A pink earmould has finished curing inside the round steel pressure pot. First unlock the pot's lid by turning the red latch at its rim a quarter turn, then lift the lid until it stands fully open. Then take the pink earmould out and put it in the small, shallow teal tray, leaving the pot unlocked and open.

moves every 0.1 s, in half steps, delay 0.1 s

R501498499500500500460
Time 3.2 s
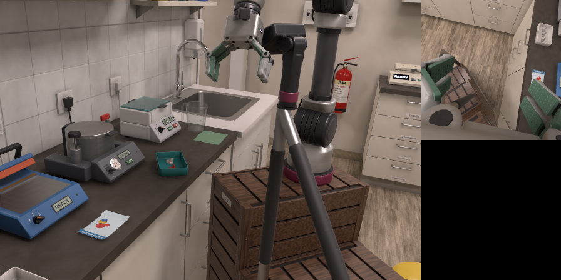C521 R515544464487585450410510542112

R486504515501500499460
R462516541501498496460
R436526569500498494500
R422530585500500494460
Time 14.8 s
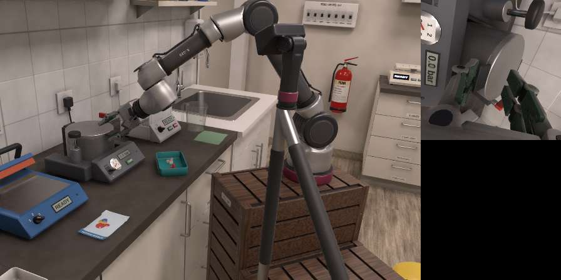C521 R418609556425558532447418523051

R490404502503500508500
R480388506505498510500
R464378513505498513500
R447378522505500513500
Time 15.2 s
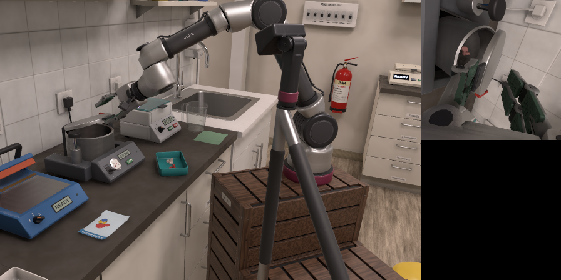C521 R414589557422553534451415520051

R433386528505500513500
R421400533505500513500
R411416538506498514500
R407434539505498513500
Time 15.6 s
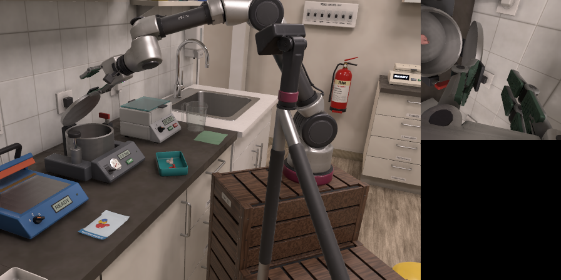C521 R401572563419547535457412518051

R410452539505500513500
R418468536503500511500
R425480532503498508500
R440488527
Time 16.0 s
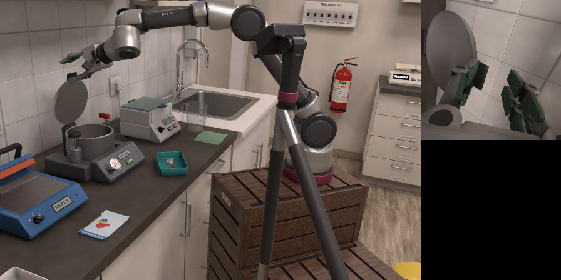C521 R383563570416541536462409516050

R458494519
R481498509501502501500
R494498503
hold
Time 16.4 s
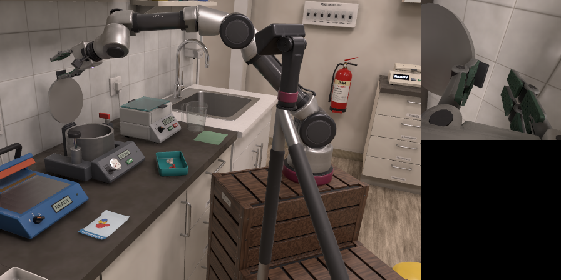C521 R375563574416540536463409516050

hold
hold
R518498492512500505492
R536498487526502510500
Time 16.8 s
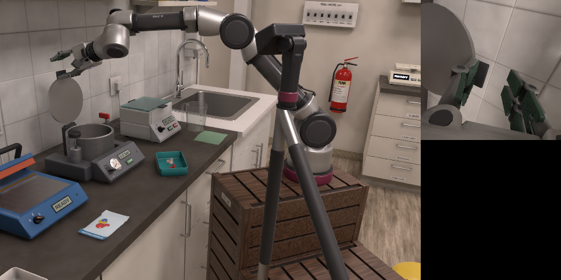C521 R376563574416540537463408515050

R549500480535496513500
R549506480537490510500
R546514480538482505500
R542518478537474501500
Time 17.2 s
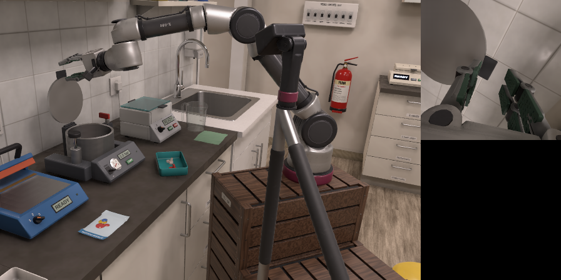C521 R384565571411525539470405492042

R537522480534466496500
R535524480529460489500
R532530483519458482500
R529532486508456477500
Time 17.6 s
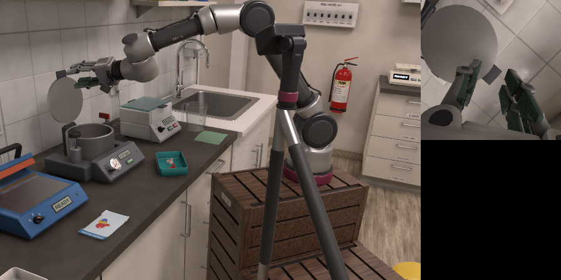C521 R390570567405521521472411464042

R526536489492460471500
R525534490480464468500
R522532488482464467500
R521530489492462468500
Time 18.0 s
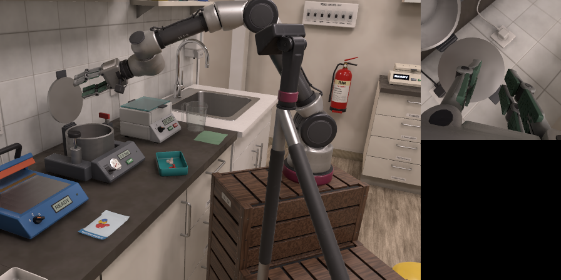C521 R395577565408540494465415461042

R519534491508460467500
R518534492524460468500
R517538494537460469500
R514538494544464470500
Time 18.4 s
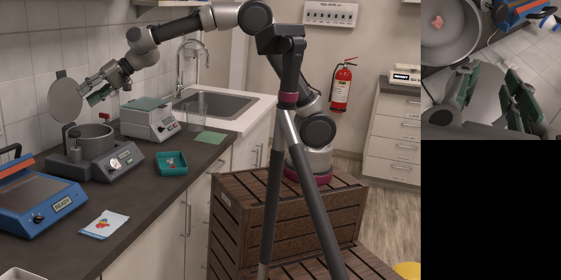C521 R399586563427564476460431439042

R511538497547468473500
R508538497548472474500
R507540498547478475500
R507542498544482478500
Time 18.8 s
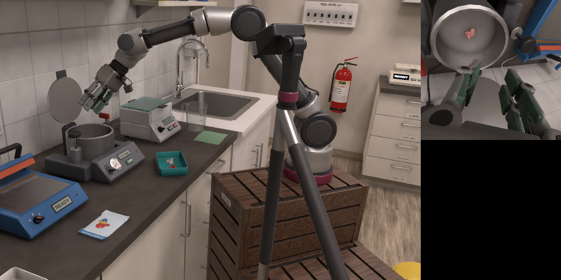C521 R401594563443580485464459416042

R504542498540486480500
R503542500536488481500
R499538499533492484500
R497530500531494487500
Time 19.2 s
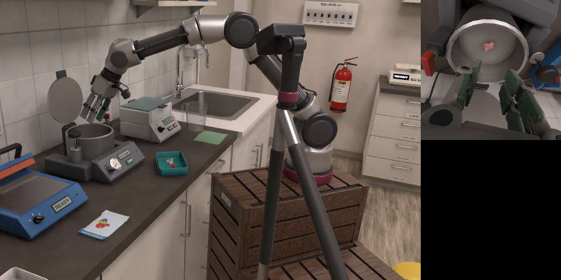C521 R401603563455589503469487406042

R499514499520496494500
R501504499
hold
hold
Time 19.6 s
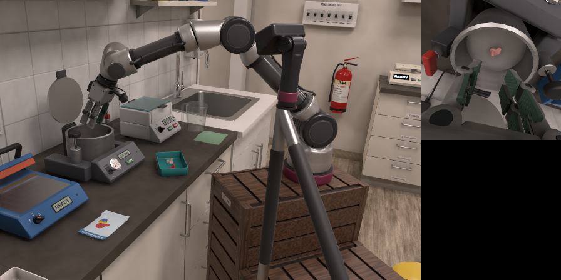C521 R400606564459590512471500404042

hold
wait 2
R503498497
hold
hold
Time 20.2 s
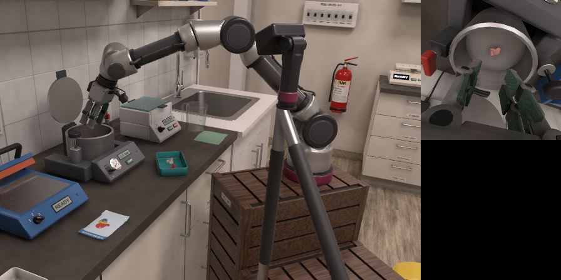C521 R400606563459590512471499404042

hold
R494526503501510499500
R486556506501518499500
R479584508501524499500
R479582508501524501500
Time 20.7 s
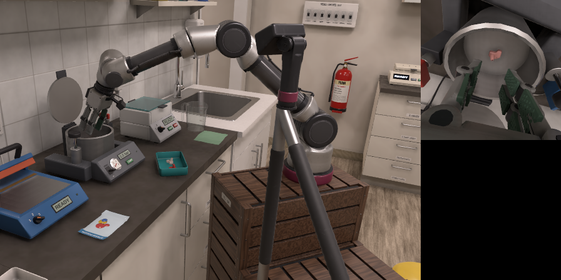C521 R398614564461591515463500407042

R485572508
R490550505500506503500
R497524503
hold
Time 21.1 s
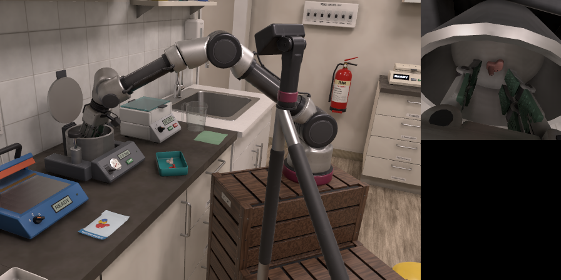C521 R395627566462591519455500411042

R503496500500500500500
R504496498
hold
R503496497500500500460
